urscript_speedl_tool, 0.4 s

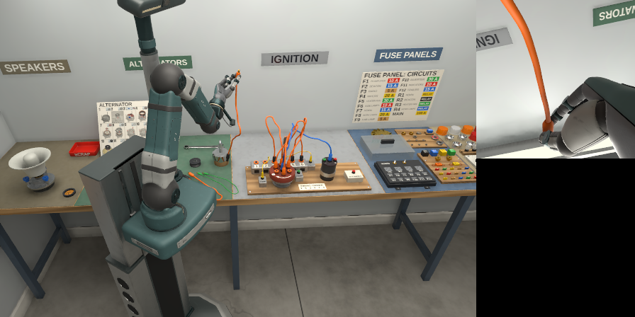R -18 497 1274, 71 -63 31, -44 -5 90, 4, tips 16 33 124, 17 58 125, 7 45 63. Base. Camera 1895, -1 58 81, 100 2 0

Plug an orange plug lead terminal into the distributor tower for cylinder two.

speedl(in_tool([0.000, 0.000, 0.000, 0.00, 0.00, 0.00]), a=5)
rq_move(255)
set_thumb([0.000, 0.000, 0.000])
set_index([0.000, 0.000, 0.000])
set_middle([0.000, 0.000, 0.000])
set_base([0.000, 0.000, 0.000])
